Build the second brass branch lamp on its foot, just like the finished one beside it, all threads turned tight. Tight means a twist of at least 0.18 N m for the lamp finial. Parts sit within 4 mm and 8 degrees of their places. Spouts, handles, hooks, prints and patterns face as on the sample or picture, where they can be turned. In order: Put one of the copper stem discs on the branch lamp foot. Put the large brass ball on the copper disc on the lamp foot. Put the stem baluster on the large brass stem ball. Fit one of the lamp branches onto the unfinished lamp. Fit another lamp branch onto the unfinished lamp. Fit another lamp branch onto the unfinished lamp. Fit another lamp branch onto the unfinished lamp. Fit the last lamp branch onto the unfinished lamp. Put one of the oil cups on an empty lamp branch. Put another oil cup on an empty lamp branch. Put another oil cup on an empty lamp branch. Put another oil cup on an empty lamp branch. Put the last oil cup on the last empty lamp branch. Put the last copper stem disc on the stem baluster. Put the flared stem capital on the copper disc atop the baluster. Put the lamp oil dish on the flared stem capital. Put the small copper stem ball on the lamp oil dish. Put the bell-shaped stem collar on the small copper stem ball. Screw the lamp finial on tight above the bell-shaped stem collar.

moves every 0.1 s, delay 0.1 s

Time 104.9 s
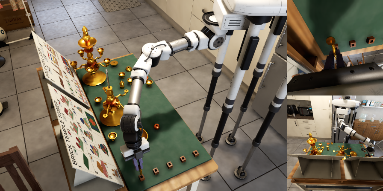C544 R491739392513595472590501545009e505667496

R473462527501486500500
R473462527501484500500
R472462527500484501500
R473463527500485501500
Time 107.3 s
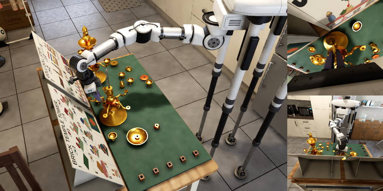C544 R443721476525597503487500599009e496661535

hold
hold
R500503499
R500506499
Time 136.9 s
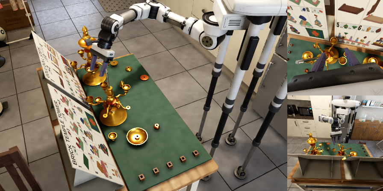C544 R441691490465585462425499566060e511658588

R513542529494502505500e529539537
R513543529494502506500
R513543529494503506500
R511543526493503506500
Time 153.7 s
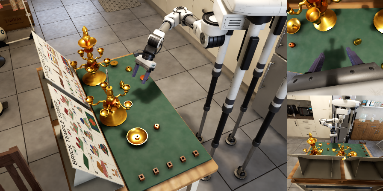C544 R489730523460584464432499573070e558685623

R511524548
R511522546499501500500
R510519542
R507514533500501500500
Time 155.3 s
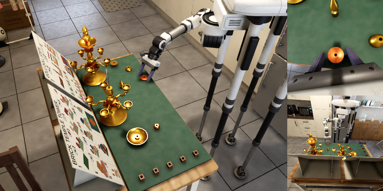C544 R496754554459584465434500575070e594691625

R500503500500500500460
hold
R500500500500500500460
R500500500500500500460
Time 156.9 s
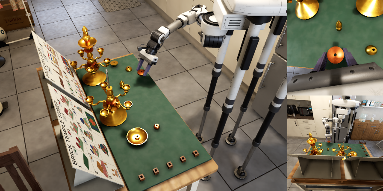C544 R490734543457584466437499578051e580684627

R482460468499503500500
R482459469499504500500
R482459469500504501500
R482459469500503501500
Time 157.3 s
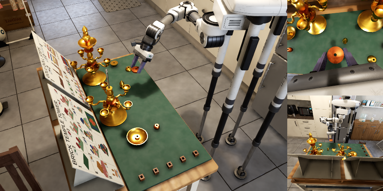C544 R483716530456584469442499581051e559675624

R483459469500503500500
R483458469500503500500
R483459469500503500500
R482459469499503501500
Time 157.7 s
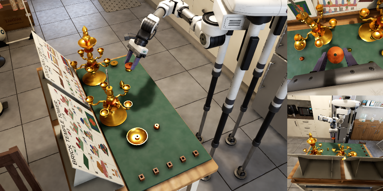C544 R476699516455584471445500584051e540663615

R482459469499503501500
R483458470500503500500
R483458470500504500500
R482459469500504501500
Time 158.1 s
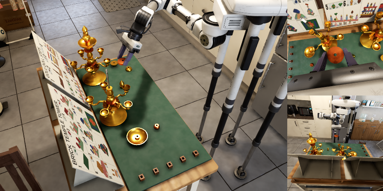C544 R469683504453584472449500586051e529653606

R482461467500503501500
R480468463500503500500
R477478460500503500500
R477490461500503501500
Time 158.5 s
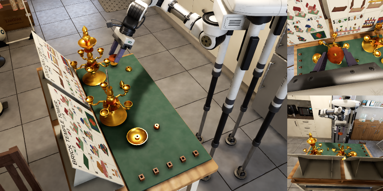C544 R460667487452584475454500589051e516639586

R481499466500503501500
R488508478
R494513490
R498510498
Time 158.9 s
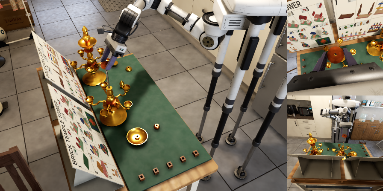C544 R454670477451584476456500590051e511638576

hold
R500500500
hold
hold
R500504501
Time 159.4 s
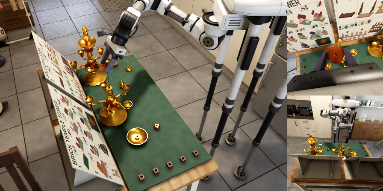C544 R454671476451584476456500590051e510638576

R501508501
R501511501
R500514500
R500522500
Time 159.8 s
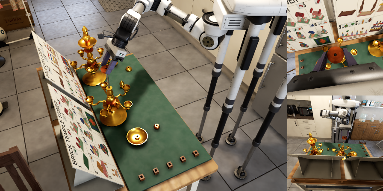C544 R454674477451584476456500590051e510639576

R500531500
R500538500
R500541500
R501537500
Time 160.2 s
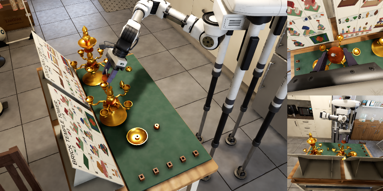C544 R454691477451584476456499590051e508647578

R501530500
R501520500
R500512500
R500505500
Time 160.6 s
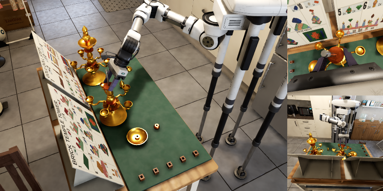C544 R454701477451584476456500590051e507651578

R500502500500500500515
hold
R500500500
hold
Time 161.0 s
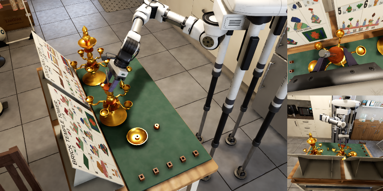C544 R454701477451584476456500590065e507651578

hold
hold
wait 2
R505492502
R510484506500500500503
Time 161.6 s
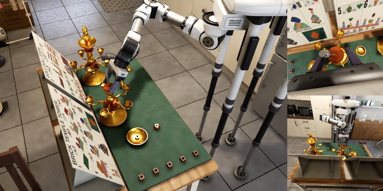C544 R454701477451584476456500590066e507651578

R515481517
R516486528500501500500
R513500539e522506535
R508514545500501500500
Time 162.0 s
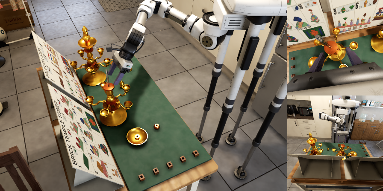C544 R461695488450583477457499590069e515649589

R506522548
R506523548500501500500
R505522547
R505523547500501499500
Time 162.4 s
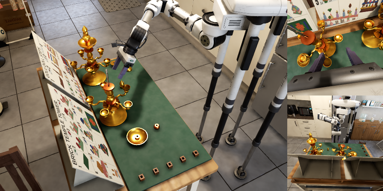C544 R463704508450583477458500591069e528657606

R504523548500502499500
R503523548
R500523548500501500500
R497523548500501500500
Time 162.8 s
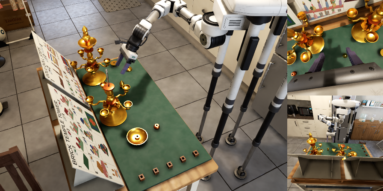C544 R464714529450584478459500591069e544664618

R494523548
R492523547500501500500
R489522547501502500500
R486522546
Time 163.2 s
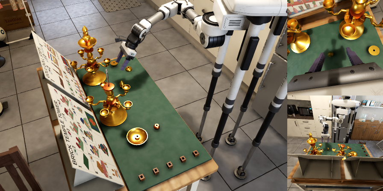C544 R460724549449584479461500592069e557671623

R485522546500501500500
R484523546500501500500
R484522546500502500500
R484522544
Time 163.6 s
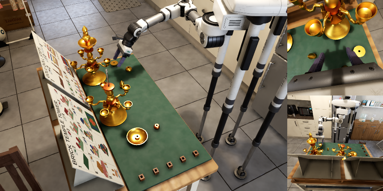C544 R454732567449584480462500593069e562675625

R485521542
R487519539501501500500
R490515530
R493509520
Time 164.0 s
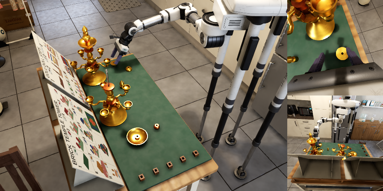C544 R448741584449584481464499593069e563680625

R496504509
R499501503
hold
hold
R500506500
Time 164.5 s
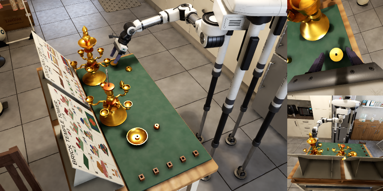C544 R447743588449584481464499593069e563681625

R500512500
R500517500
R500518500
R500515500
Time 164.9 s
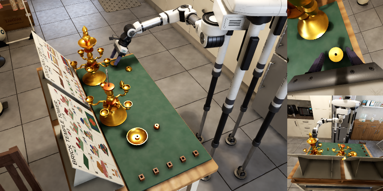C544 R447747588449584481464499593069e563684624

R500511500500501500460
R500506500500501500460
R500503500500500500460
hold
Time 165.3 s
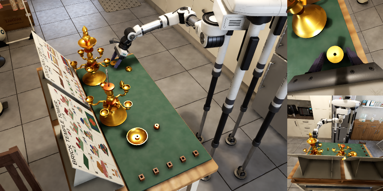C544 R447752588449584481465499594068e563686624

R500500500500500500460
R500499500500500500460
R500499500500500500490
R500499500500500500490
R500500500500500500490
hold
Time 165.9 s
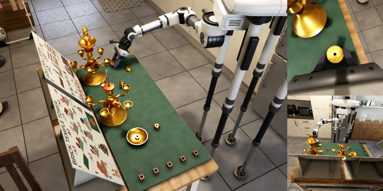C544 R447752588449584481464499593047e563686624

hold
R500490499
R500479498
R501467494
R501459488
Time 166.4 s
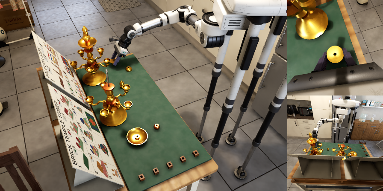C544 R447745586449584481464499593047e563682624

R501454481500499500500
R502454474
R502456470
R502457468499499500500
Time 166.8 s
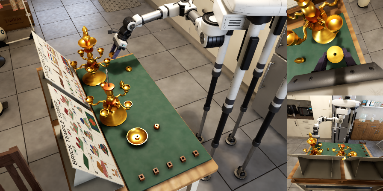C544 R448728578449584481464499593047e562674625

R502459465499498500500
R502462463
R502465460
R502467458500499500500
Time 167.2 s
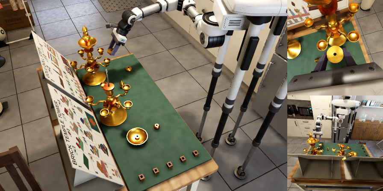C544 R449709561449584480462500593047e555661622

R502468457
R502469457500499501500
R503470457
R503469457500499500500
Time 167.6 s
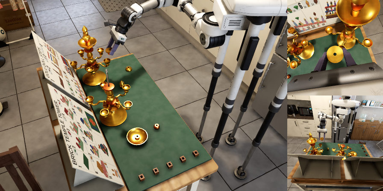C544 R450697544449584479461499592047e548654618

R502469456
R502469457500498500500
R503469457
R503469457
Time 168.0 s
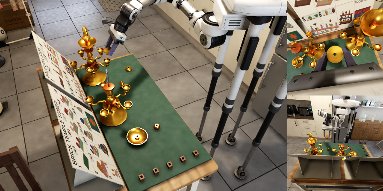C544 R451682523450584478459499591047e536642608

R503469456500499500500e473491475
R502469456e471497474
R502473455499499500500e468502471
R503476453e471496468
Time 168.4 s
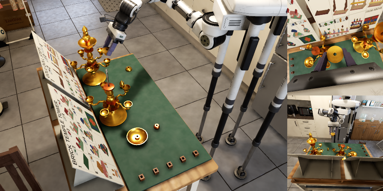C544 R452671507450584477458500591047e528639599

R503483451500499501500e470499464
R503489450500498501500e471502462
R503497454e476502465
R502502461
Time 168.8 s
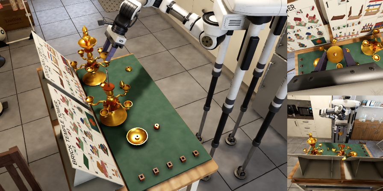C544 R454665484451584476456500590047e513639581

R502508476
R501512489
R500510497
hold
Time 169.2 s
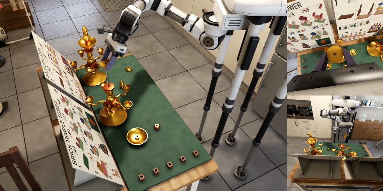C544 R455669477450583476456500590047e510639576

hold
R501499500
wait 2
R500503500
R500507500
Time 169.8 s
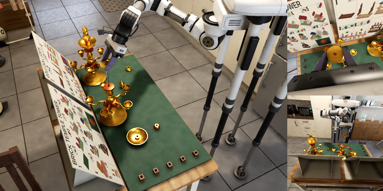C544 R455669477450583476456500590047e510640576

R500511500
R500513501
R500519501
R500527500
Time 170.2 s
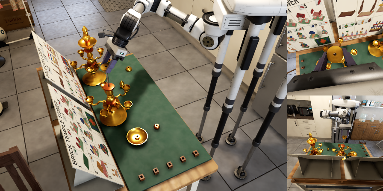C544 R455674477450583476456500590047e509643577

R501534499
R501538500
R500534500
R500527500
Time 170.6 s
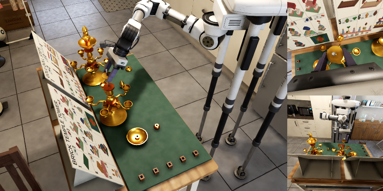C544 R455689477450583476456500590047e508649578

R501518500
R501512500
hold
R500501500500500499517
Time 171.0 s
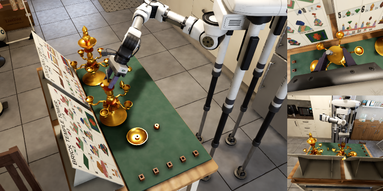C544 R455696477450583476456500590047e507652579

hold
hold
hold
hold
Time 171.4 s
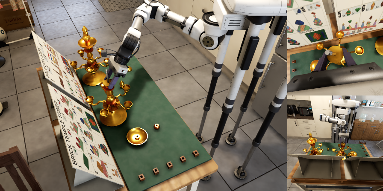C544 R455696477451584476456500590049e507652579

hold
hold
hold
R504492502
R511484505500500500478
